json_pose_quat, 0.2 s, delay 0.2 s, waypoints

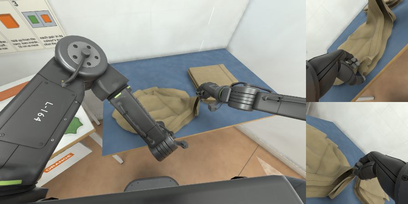R 460 -260 142, 24 5 -97, 95 20 25, 0, tips 13 40 103, 18 50 105, 3 41 106, -11 39 102, -23 40 92. L 338 -60 42, 4 0 -100, -100 1 -4, 34, tips 13 -16 104, 18 -62 105, 4 -63 105, -11 -63 102, -23 -64 92. Base. Head -5 52. Camera 127 -9 567, 60 -5 -79, -9 -100 0
{"right": {"position": [0.460, -0.260, 0.142], "rotation": [0.079, 0.624, 0.772, 0.097], "gripper": 0.000, "thumb": [0.013, 0.040, 0.103], "index": [0.018, 0.050, 0.105], "middle": [0.003, 0.041, 0.106], "ring": [-0.011, 0.039, 0.102], "little": [-0.023, 0.040, 0.092]}, "left": {"position": [0.338, -0.060, 0.042], "rotation": [0.013, -0.705, 0.709, -0.013], "gripper": 0.034, "thumb": [0.013, -0.016, 0.104], "index": [0.018, -0.062, 0.105], "middle": [0.004, -0.063, 0.105], "ring": [-0.011, -0.063, 0.102], "little": [-0.023, -0.064, 0.092]}, "base": [0.000, 0.000, 0.000], "head": [-0.092, 0.916]}

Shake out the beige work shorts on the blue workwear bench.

{"right": {"position": [0.460, -0.260, 0.143], "thumb": [0.019, 0.077, 0.074], "index": [0.017, 0.026, 0.093], "middle": [0.005, 0.027, 0.097], "ring": [-0.010, 0.039, 0.102]}, "left": {"position": [0.342, -0.059, 0.023], "rotation": [0.010, -0.708, 0.706, -0.009], "index": [0.018, -0.062, 0.106], "little": [-0.023, -0.065, 0.092]}}
